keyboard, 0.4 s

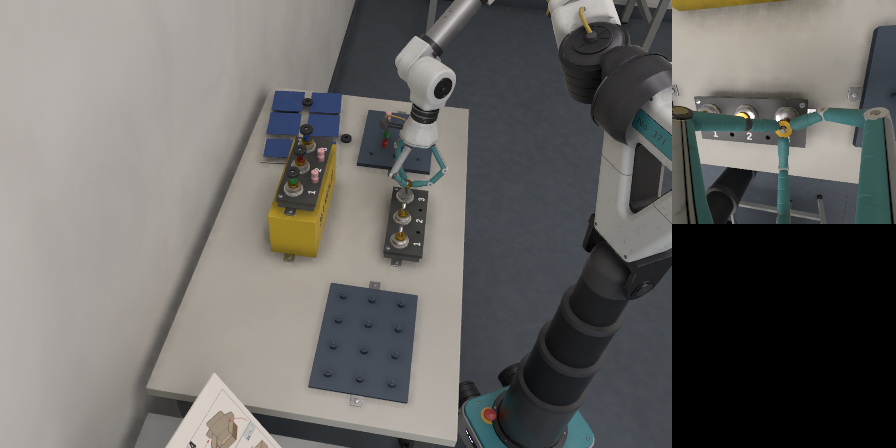R 182 1012 1033, -11 98 -14, 63 18 76, 17, tips 0 -13 165, 14 8 167, -14 7 166. Base. Camera 1063, 1 74 67, 100 -2 0

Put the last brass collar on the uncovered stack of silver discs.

> f17 x15
